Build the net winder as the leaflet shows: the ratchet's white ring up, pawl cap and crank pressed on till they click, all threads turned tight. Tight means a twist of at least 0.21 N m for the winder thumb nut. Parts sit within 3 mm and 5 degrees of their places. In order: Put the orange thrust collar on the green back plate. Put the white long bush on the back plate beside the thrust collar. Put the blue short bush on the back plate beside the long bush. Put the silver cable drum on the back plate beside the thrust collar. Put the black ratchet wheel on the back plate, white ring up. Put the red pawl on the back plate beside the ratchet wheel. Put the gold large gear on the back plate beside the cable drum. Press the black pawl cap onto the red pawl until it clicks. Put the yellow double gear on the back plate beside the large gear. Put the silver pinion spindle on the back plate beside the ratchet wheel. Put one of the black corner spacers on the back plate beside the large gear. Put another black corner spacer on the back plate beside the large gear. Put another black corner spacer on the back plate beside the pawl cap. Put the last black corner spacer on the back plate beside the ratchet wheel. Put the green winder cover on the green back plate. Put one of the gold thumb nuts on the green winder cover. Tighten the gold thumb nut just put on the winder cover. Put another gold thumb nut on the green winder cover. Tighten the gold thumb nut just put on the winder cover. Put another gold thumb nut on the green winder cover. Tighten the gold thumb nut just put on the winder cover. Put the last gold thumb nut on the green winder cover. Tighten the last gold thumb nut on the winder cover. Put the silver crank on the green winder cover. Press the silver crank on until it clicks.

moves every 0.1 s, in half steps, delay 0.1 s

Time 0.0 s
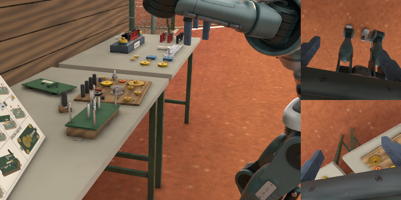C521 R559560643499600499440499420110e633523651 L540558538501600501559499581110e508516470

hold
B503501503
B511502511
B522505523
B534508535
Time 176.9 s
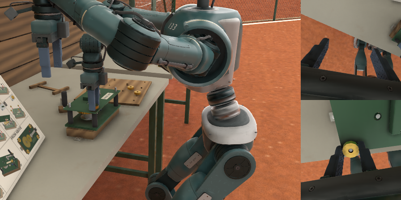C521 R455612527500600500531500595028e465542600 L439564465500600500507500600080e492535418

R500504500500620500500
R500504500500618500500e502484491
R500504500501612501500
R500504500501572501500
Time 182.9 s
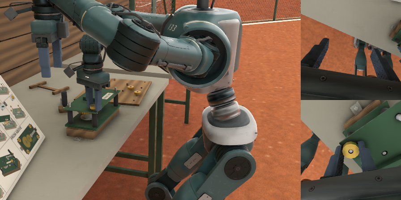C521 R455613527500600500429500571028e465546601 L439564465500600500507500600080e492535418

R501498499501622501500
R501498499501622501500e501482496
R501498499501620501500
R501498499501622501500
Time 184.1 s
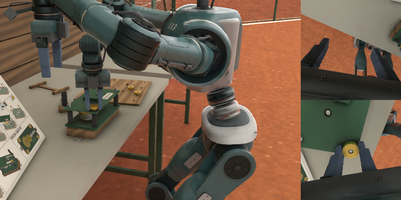C521 R455613527501600500599499514028e466538599 L439564465500600500507500600080e492535418

R500498500500498500510
hold
hold
R500500500
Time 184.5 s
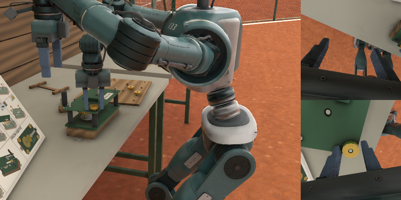C521 R455613527501600500599499514038e466538599 L439564465500600500507500600080e492535418

R500500500500492500500
R500500500500452500500
R500500500500406500500
R500500500500384500500
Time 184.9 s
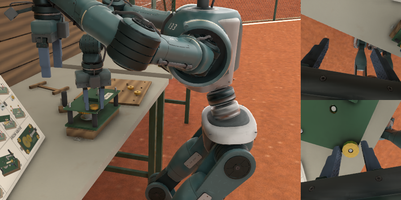C521 R455613527500600500593500537038e466539599 L439564465500600500507500600080e492535418

R500500500500380500500
R500500500500380500500
R500500500500378500500
R500500500501378499500
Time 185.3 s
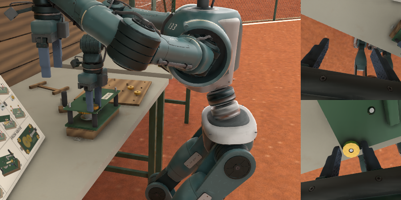C521 R455613527500600500531500595038e465542600 L439564465500600500507500600080e492535418

R500500500500378497500
R500500500499380499500
R499500501500380500500
R500500500500378500500
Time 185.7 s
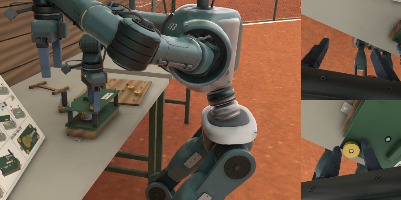C521 R455613527500600500446500584038e465545601 L439564465500600500507500600080e492535418

R501500499500378500500
R500500500500378500500
R500500500501378499500
R500500500501378499500
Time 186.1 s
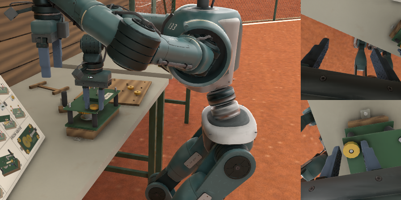C521 R455613527500600500401500511038e465547601 L439564465500600500507500600080e492535418

R500500500499378499500
R500500500499380499500
R500502500500380500500e500500500
R500500500501378499500
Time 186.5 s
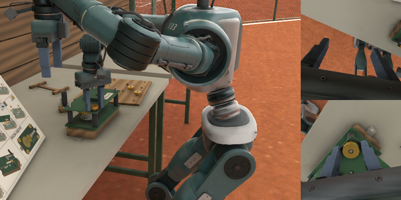C521 R455613527500600500428500430038e465549602 L439564465500600500507500600080e492535418

R500500500501378499500
R500500500500380500500
R500500500500378500500
R500500500501378499500
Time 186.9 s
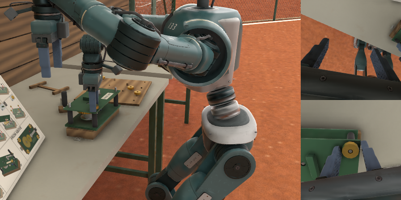C521 R455613527500600500509500400038e464549601 L439564465500600500507500600080e492535418

R500500500501380499500
R500500500499380499500
R500500500499388499481
R500500500500428500500
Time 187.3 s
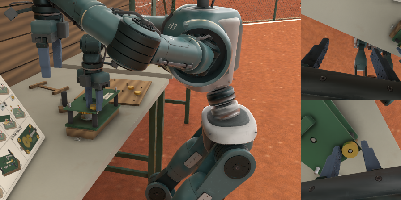C521 R455613527500600500582499443038e464551602 L439564465500600500507500600080e492535418

hold
R501500499500494500500
R501500499500508500500
R501500499500550500500
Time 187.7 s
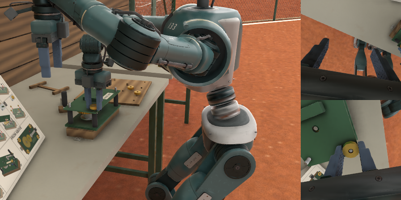C521 R455613527500600500593500462028e464551602 L439564465500600500507500600080e492535418

R501500499500594500500
R501500499500616500500
R501500499500622500500e500492497
R501500499501622501500
